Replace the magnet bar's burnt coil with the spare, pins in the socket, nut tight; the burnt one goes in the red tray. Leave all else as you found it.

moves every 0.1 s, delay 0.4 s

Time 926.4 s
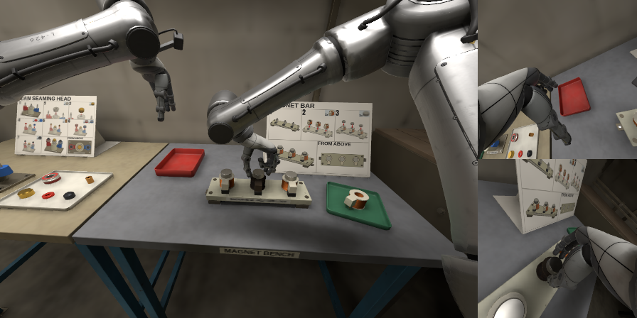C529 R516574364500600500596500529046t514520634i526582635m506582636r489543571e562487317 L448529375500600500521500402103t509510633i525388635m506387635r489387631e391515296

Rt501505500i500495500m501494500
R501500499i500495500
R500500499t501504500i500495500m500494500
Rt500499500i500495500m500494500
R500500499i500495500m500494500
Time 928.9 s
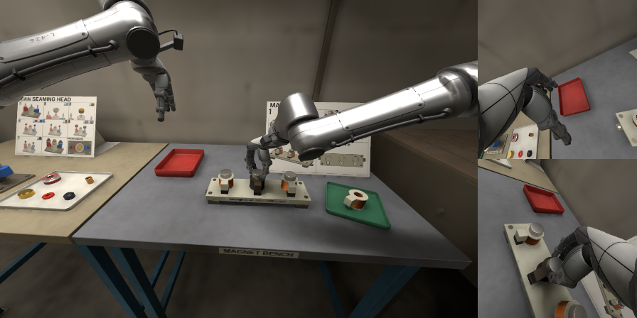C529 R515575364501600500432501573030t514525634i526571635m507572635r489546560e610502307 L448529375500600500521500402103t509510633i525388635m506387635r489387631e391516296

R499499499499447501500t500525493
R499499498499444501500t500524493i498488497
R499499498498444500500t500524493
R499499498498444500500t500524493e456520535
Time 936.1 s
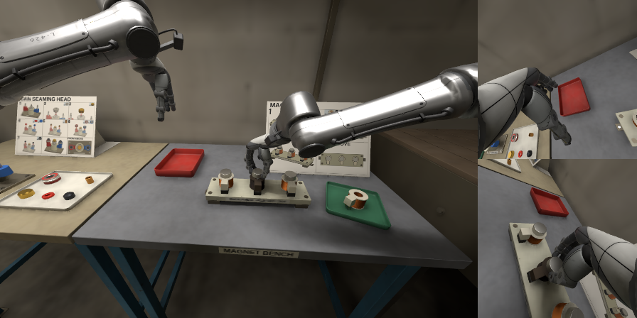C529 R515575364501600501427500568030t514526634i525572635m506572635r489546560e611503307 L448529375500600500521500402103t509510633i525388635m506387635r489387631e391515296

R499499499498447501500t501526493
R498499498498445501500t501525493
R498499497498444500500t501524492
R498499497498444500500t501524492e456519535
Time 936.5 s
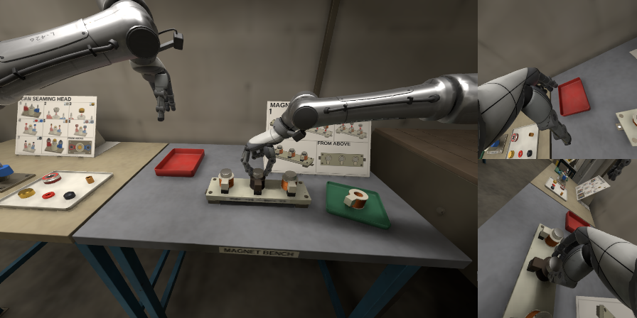C529 R515575364501600501401501512029t515526634i525573636m506572635r489546560e612514314 L448529375500600500521500402103t509510633i525388635m506387635r489387631e391515296

R498499497498444499500t501524493
R499498497499444499500t501524493i498486496e448512529
R499498497499444499500t501524493e448506523
R499497497499452499500t501524493
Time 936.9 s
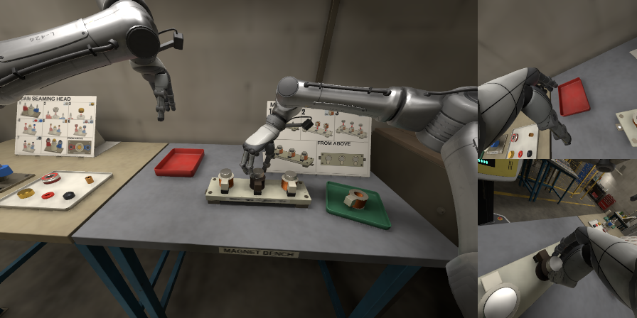C529 R516575364500600501421501438029t515527634i525573636m506572635r489546560e600524327 L448529375500600500521500402103t509510633i525388635m506387635r489387631e391515296

R499497497499463498500t501524493
R499497498499477498500t500524493e476502507
R500497498499487498500t500524493
R500496498t500524493
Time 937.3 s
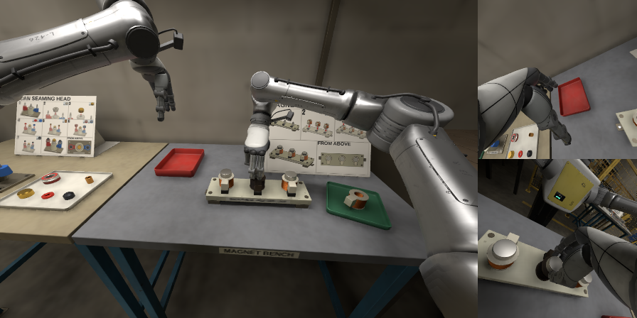C529 R516574363499600501485501401029t515527634i525573636m506572635r489546560e584527335 L448529374500600500521500402103t509510633i525388635m506387635r489387631e391515295

Rt500524493
R499498498500500500500t500524493
Rt500524493
R500499498t500524493
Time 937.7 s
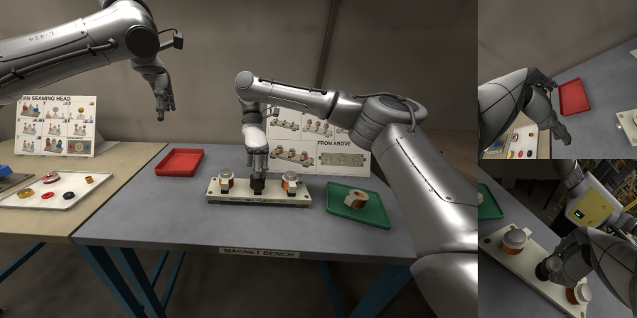C529 R516573363500600500508500400029t515527634i525573636m506572635r489546560e578527337 L448529374500600500521500402103t509510633i525388635m506387635r489387631e391515295

Rt500524493
Rt500524493
Rt500524493 Lr500505501
Rt500524493 Lr499529498
Rt500524493 Li501500500r499563474
Rt499524493 Lr501561447
Rt499524493 Lr505532448
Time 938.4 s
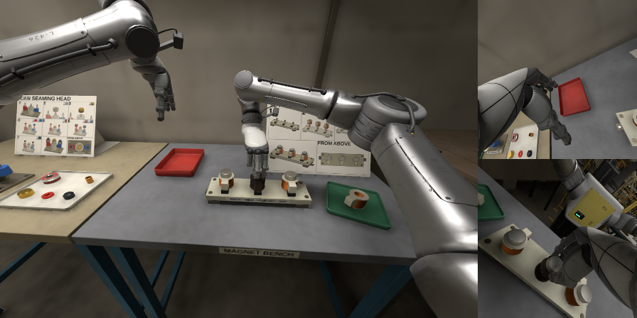C529 R516573363500600500508500400029t515527634i525573636m506572635r489546560e578527337 L448529374500600500521500402103t509510633i525388635m506387635r489387631e391515295

Rt499524493 Lr502507471
Rt499524493 Lr499500490
Rt499524493 Lr500500495
R500497499t499524493 L502500498t501495501i500503501m500503500
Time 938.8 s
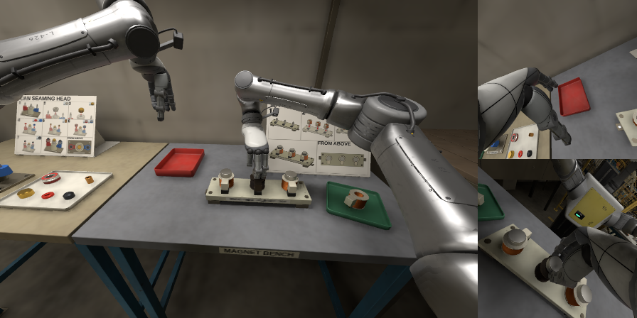C529 R516573363500600500508500400029t515527634i525573636m506572635r489546560e578527337 L448529374500600500521500402103t509510633i526388635m506387635r490456592e391515295

R500492499t499524493 L507501497500501500500t501493501i500506501m500506500
R501487493500504500500t499524493 L516503495501503500500i500507500m500509500
R504483480500513500500t499524493 L531507492501506500500t501496500i500503500m500505500
R510485468500524500500t499524493m501490496e537487484 L546513489500508500500t501497500i500503500m500505500
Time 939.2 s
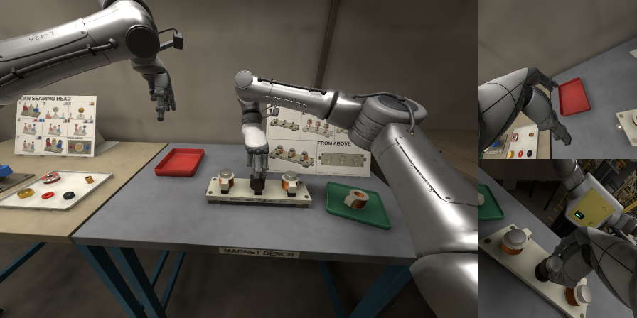C529 R516573363500600500508500400029t515527634i525573636m506572635r489546560e578527337 L448529374500600500521500402103t509510633i526388635m506387635r489456572e391515295

R518494459500535500500t499524493e556487474 L557519488500508500500t500499500i500501500m500501500
R525505457500541500500t499524493e567492465 L561523487500508500500t500485501i499509501m500509500r500500498
R531512459500544501500t499524493e572497456 L561526487500508500500t500499500i500500499m500501500r499500500
R535516465499544501500t499524493e571500448 L559528487500507499500t500496500i500501500m500503500r499500500
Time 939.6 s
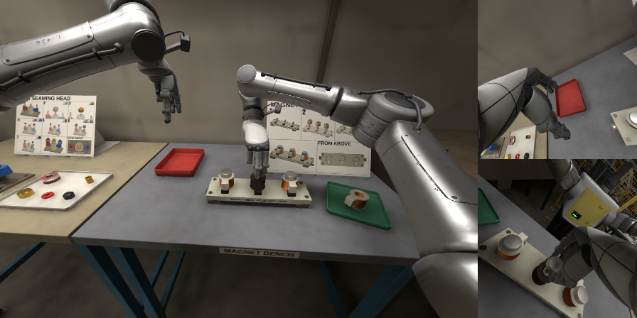C529 R517568358500600500496500400029t515527634i525573636m506572635r489546560e586523333 L457532372500600500515500401090t510502634i526394636m506396635r489456572e395516298

R539520471499544501500t499524493e566503442 L557531487500506499500t499506499i500498499m500496500r500500501
R541524477499543501500t499524493e560507438 L555534487500505499500
R544528482500542501500t499524493e552508435 L554537487500504500500
R543529488500537501500t499524493 L550540488500504500500
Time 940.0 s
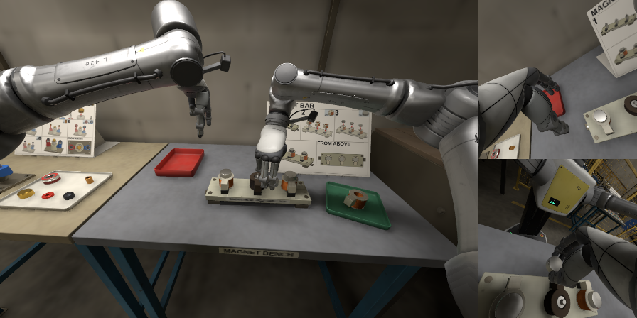C529 R527572342501600501442501418030t515527634i526573636m507572635r489546560e614520316 L481542368499600500504500400079t511495635i525399636m506401635r489456571e406519306

R536529494500528501500t499524493 L543543490500503499500
R525526498500519500500t499524493 L532544492500502499500
R512521499500510499500t499524493 L517542496
R504515499t499524493 L506534498e504520505
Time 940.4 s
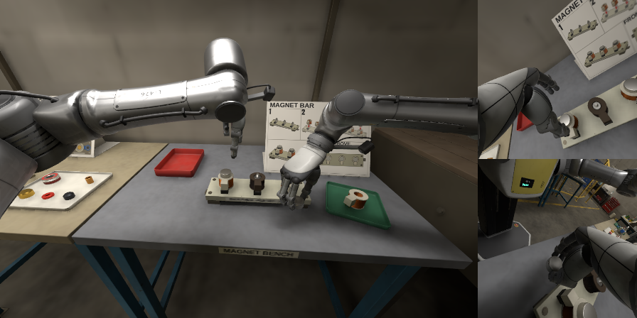C529 R544582334501600500406501465030t515527634i526573636m507572635r489546560e635522290 L504557363499600500497500400084t510499634i525399635m506398635r489456571e420526313

R500509499t499524493 L500526498e500515503
R500504498t498524493 L499517498e500511502
Rt498524493 L499510498e499507501
Rt498524493 L499504499
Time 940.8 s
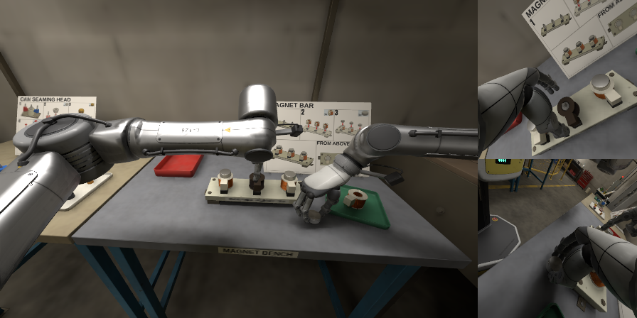C529 R553593334500600499401500488030t515527634i526573636m507572635r489546560e639525282 L515574361499600500495500400085t510499634i525399635m506398635r489456571e426535317

R499499499t498524493
Rt498524493 L499499499500501500500
Rt498524493
Rt498524493
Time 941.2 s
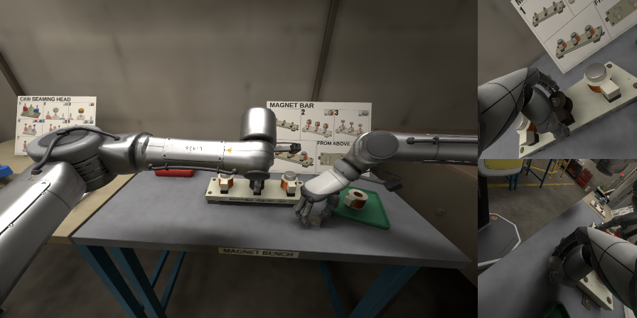C529 R553595333500600500401500488030t515526634i525573636m507572635r489546560e640525282 L516581361500600500495500400085t510499634i525399635m506398635r489456571e426538317

R499500499t499515496i499492498m500494498 L500499499t500498500i500504500m500503500
Rt500503500i500499500m500499500 Lt501496500i500506500m500505500
Rt500499500i500501500m500501500 Li500506500
L499499499t501496500i500506500m500505500
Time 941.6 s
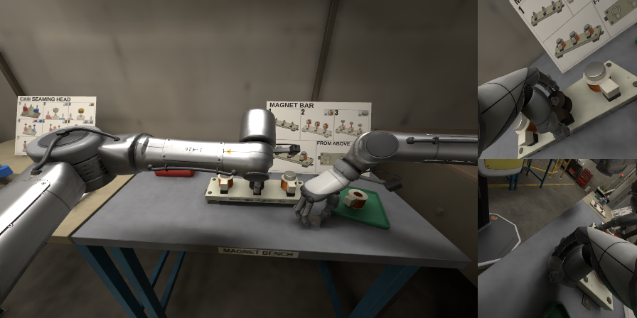C529 R553595334500600500401500488030t515526634i526573636m507572635r489546560e640525282 L516581361500600500494500400085t510499634i525399635m506398635r489456571e426538317

Ri500502500m500501500 Lt501496500i500506500m500505500
Rt500500499i500502500m500502500 Lt501496500i500506500m500505500
Rt500497499i500506500m500505500 Lt501496500i500501500m500505500
Rt499493500i500511500m500511500r500498505 Lt500501500m500505500
Rt498491500i499515500m500515500r500497507 Lt500498500i500502500m500501500
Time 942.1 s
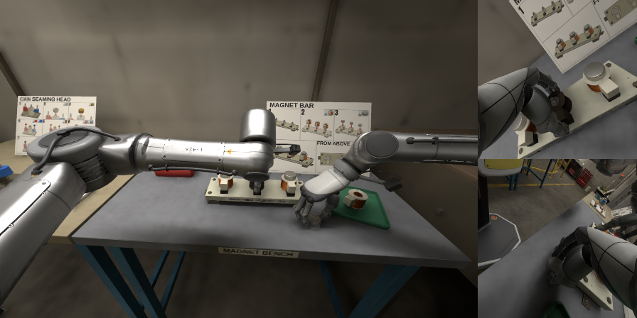C529 R553595334500600500401500488033t514523634i526573635m507573635r489546560e640525282 L516581361500600500494500400073t511495634i525407635m506404635r489456571e426538317

Rt498490500i499517499m499518499r500498508 Lt501486500i500508500m500506499r500500498
Rt498491500i499518499m499518499r500499506 Lt502474497i499513499m500511498r500500497
Rt498490500i500513499m499518498r500500504 Lt502469496i499515499m500514497r500500497
Rt498490501i501506501m500516499 Lt502471496r500500497
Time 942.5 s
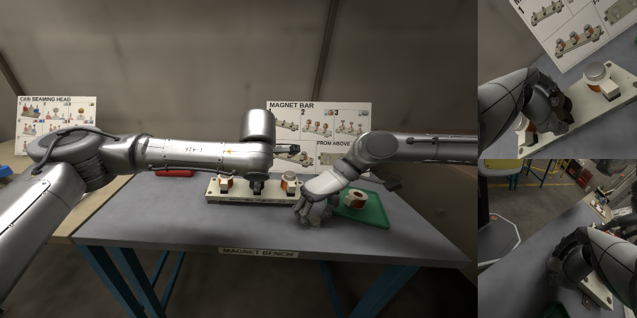C529 R553595334500600500401500488045t513519634i526581635m507581635r489545563e640525282 L516581361500600500494500400068t511493634i525408635m506408636r489456571e426538317

Rt499493500i501501501m500504501r500500501 Lt502470495i499517498m500515497r500500497
Ri501498501m501495502r500500501 Lt502470495r500500497
Lt502470495r500499497
Ri500499500m500493501 Lt502470495r500499497
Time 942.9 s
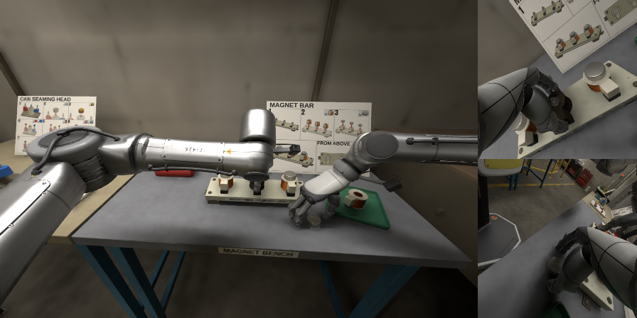C529 R553595334500600500401500488079t511506634i525601634m506604633r489543570e640525282 L516581361500600500494500400064t512490634i526410635m506409635r489456568e426538317

Lt502470495r500499497
R500499499500501500500m500496500 L499497499t502470495r500499497
R500498499m500496500 L499492499t502470495
R499495499 L499483499t502470495r500499498
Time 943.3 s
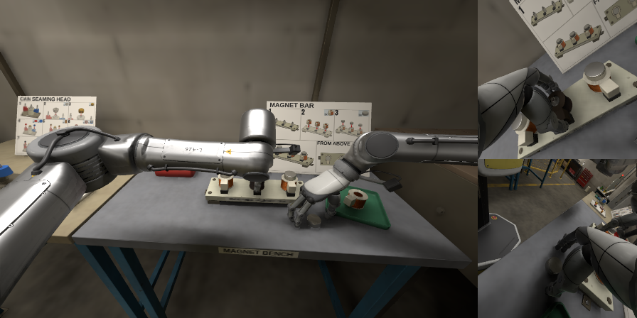C529 R553595334500600500401500488084t511501634i526600635m507603635r489543571e640525282 L516581361500600500494500400064t512490634i526410635m507409635r489456564e426538317

R499490498m500501500 L499471498t502470495r500499499
R500481499500501500500 L496462500t502470495
R505468501500504500500m500502500 L489458505501499500500t502470495
R513458505500511500500 L477463512t502470495
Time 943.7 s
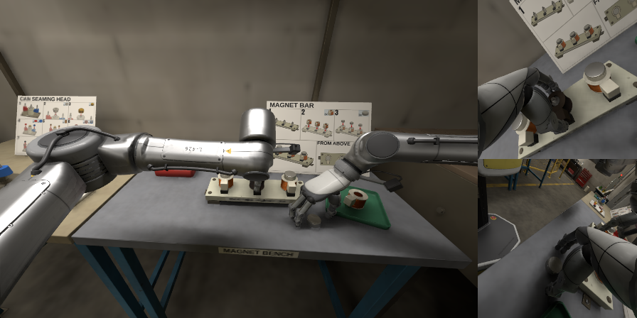C529 R553594333500600500401500489081t511501634i526600635m507598635r489543571e640525282 L516580361500600500494500400064t512490634i526410635m507409635r489454561e426536317

R527458511500523500500 L461473522500498500500t502470495
R538466516500533499500 L448483530500498500500t502470495e469497492
R546476519500539499500 L443491533500497500500t502470495e466502491
R548486520500541499500 L443496533t502470495e468505491
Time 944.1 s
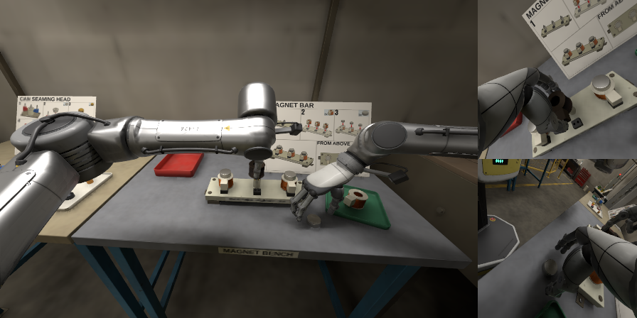C529 R555585334500600500400500493082t511501634i526600635m507600635r489543571e641524277 L513566363500600500494500400064t512490634i526410635m507409635r489454560e424529315

R550494520500542500500 L443500533500497500500t502470495
R547500519501539499500 L442502534501497500500t502470496i497517498
R540504516501534499500 L443504533501497500500t502470496
R530507512501526499500 L443506533501497500500t502470495
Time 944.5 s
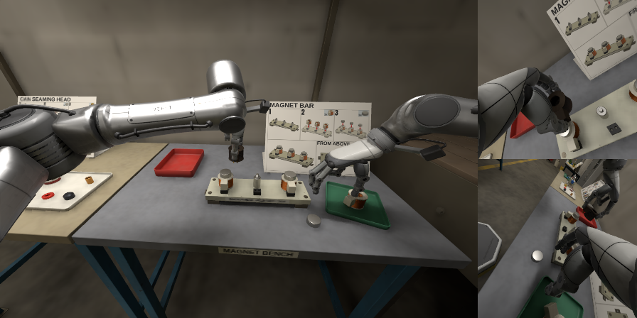C529 R571573341500600499408500539082t511501634i526600635m507600635r489543571e646525261 L493560375500600500497500400064t512490634i526410635m507409635r489454560e410529311

R520509508501518499500 L443509533t502470495
R512509504501511499500e501503500 L445512532501498500500t502470495e487511496
R506508501 L446516532501497500500t502470495e490511497
R502504500 L451518529t502470495
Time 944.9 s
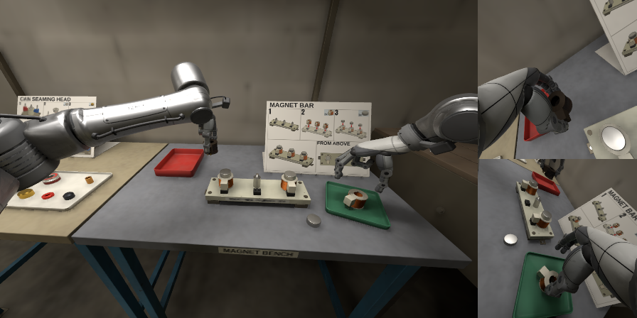C529 R589573349499600499440500580082t511501634i526600635m507600635r489543571e646525252 L469562389500600500501500400064t512490634i525410635m506409635r489454560e400533308

R500502499500500499500 L460520523501498500500t502470495
L471519516t502470495
L483517508t502470495
L492512503t502470495
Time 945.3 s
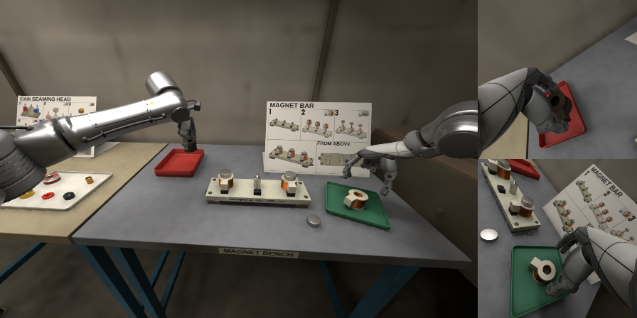C529 R594577351500600500451500587082t511501634i526600635m507600635r489543571e647526250 L447568403500600499504499400064t512490634i525410635m506409635r489454560e396538307

L498507500t502470495
L499503499t502470495
Lt502470495
Lt502470495
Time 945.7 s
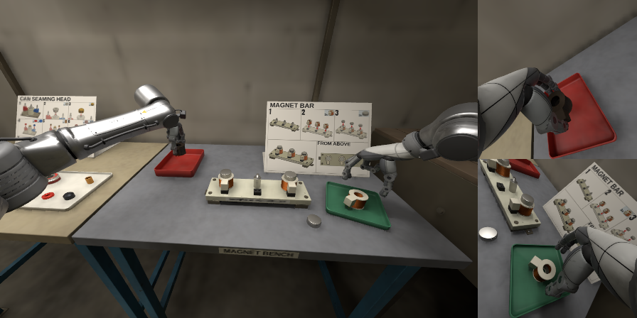C529 R594577351500600500451501587082t511501634i526600635m507600635r489543571e647526250 L436576409500600500506500400064t512490634i525410635m506409635r489454560e395543307

Lt502470495
Lt502470495
Lt502470495
Lt502470495
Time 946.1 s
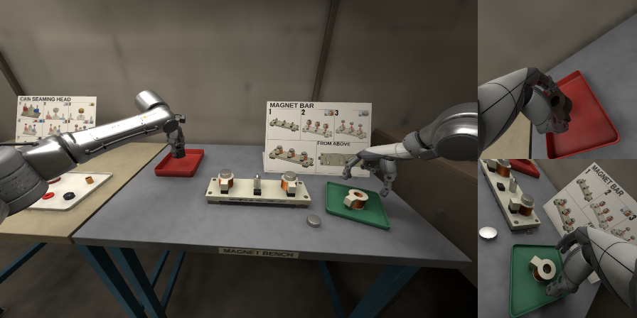C529 R594577351500600500451500587082t511501634i526600635m507600635r489543571e647526251 L436578410500600500506500400064t512490634i525410635m506409635r489454560e394544307

R498498498 L500497498t502470495
L499497497t502470495
Lt502470495i499517498
L499498498t502470495
Lt502470495
Rt500502500i500499500m500499500 Lt502470495
R500503499t501505500i500495500m500495500 L499500499t502470495
R500508499501501500500t501505500i500495500 L499503499t502470495
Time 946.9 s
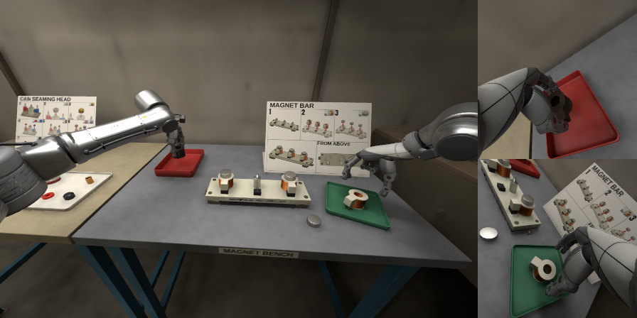C529 R594577351500600500451500587082t511501634i526600635m507600635r489543571e647526251 L436578409500600500506500400064t512490634i526410635m506409635r489454560e394544307

R500515499t501505500i500495500m500495500 L499510499t502470495
R499521499t501505500i500495500m500495500 L500516499t502470495
R499521499t501505500i500495500m500495500 L500519499t502470495
R500518499t500507500m500497500r500500499 L500518499t502470495
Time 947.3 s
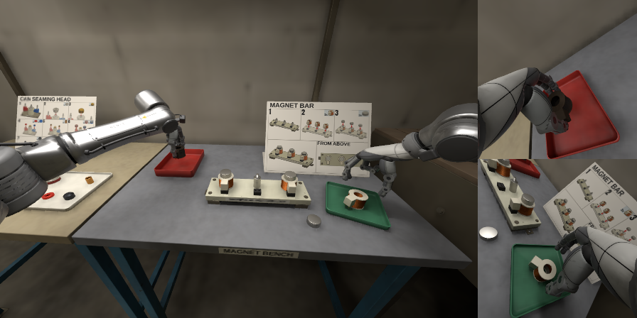C529 R594578351500600500452500588074t511505634i526596635m507596635r489543571e647526251 L436579410500600500506500400064t512490634i526410635m506409635r489454560e394544307

R500512499t500501500i500499500m500499500r501500500 L500514498t502470495
R499508498t500500501r500500501 L499509498t502470495
R499503498t500499500r500500501 L499504499t502470495e502500501
Lt502470495
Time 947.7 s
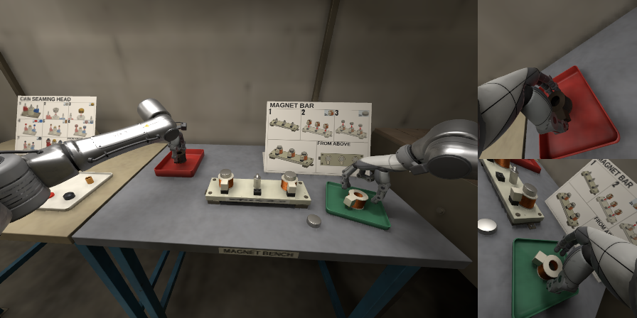C529 R594587351500600500452500588062t512512634i526590635m507590635r489543571e647526251 L436586410500600500506500400064t512490634i526410635m506409635r489454560e393549307

L499499499500499500500t502470495
Lt502470496
R499499499 Lt502470496
Lt502470496
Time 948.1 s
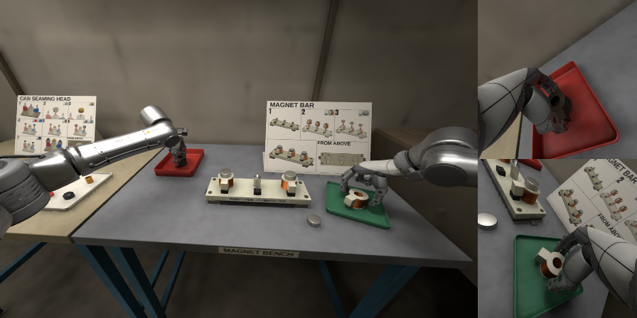C529 R594588351500600500452500588062t512512634i526590635m507590635r489543572e647525251 L436588410500600500506500400064t512490634i526410635m506409635r489454560e393548307

Rt500501500i500499500m500499500 L500499498t501474497i498514499m500512498
Rt501505500i500495500m500496500 Lt500489500i499506500m500505500
Rm500495500 Lt500500499i500499500m500499500
Rt501505500i500495500m500495500 L499499499t500501500
Rt501504500i500495500m500495500 Li500499500
Ri500495500m500495500 Lm500499500
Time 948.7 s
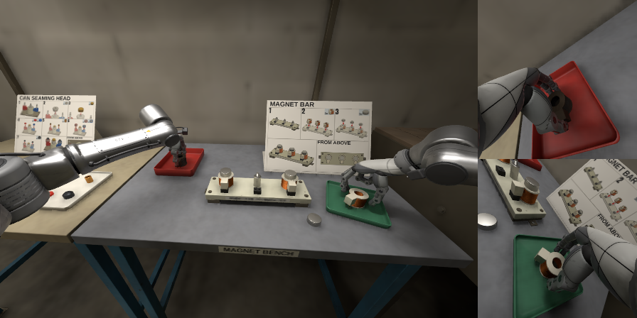C529 R594588351500600500452500588059t512513634i526589635m507589635r489543572e647525251 L436588410500600500506500400065t512491634i526410635m506409635r489454560e393548307

Rt501503500i500495500m500495500 Lt500501500i500498500m500498500
Rt500499500i500499500m500495500 Lt499505500i500495500m500494500r500501502
Rt500502500i500498500m500499500 Lt499508500i500492500m500491500r500501506
Rt501514498i499493499m500495498r500500497 Lt499508500i500490500m500490500r500501506
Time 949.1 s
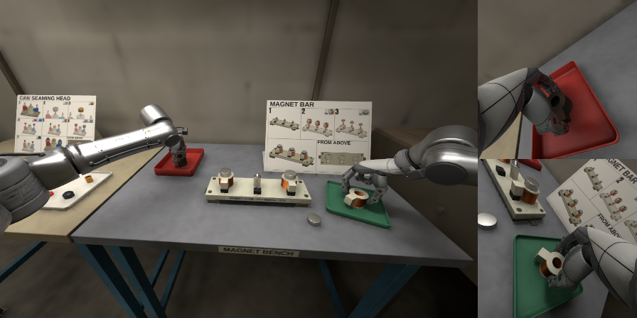C529 R594588351500600500452500588049t513518634i526583635m507583635r489543572e647526251 L436588410500600500506500400069t511493634i526408635m506408635r489454560e393548307

Rt502526495i499488498m500490497 Lr500501506
Rt502529493i499486497m500487496r500500497 Lt500501500m500498500r500501505
Rt502528493r500500497 Lr500501504
R499494499t502529493i498484497m499486496r500500497 L499498499
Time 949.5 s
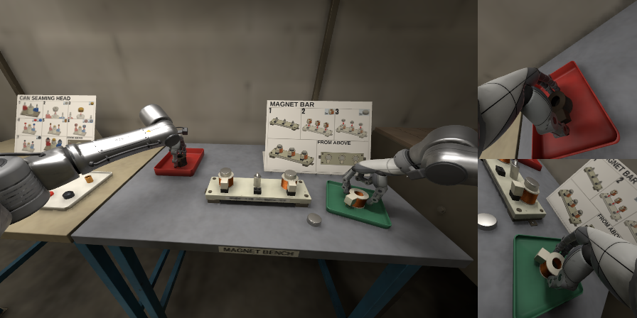C529 R594588352500600500452500588046t513518634i526581636m507580635r489543571e647526251 L436588410500600500506500400085t510500634i526400635m507398635r489455565e393548307

R499488499t502529493r500500497 L499496499
R495472500500498500500t502529493r500500497 L499493498r500500501
R489457500500496500500t502529492r500501497 L500489498
R474449503500491500500t502529492m500487496r500501497 L499480498
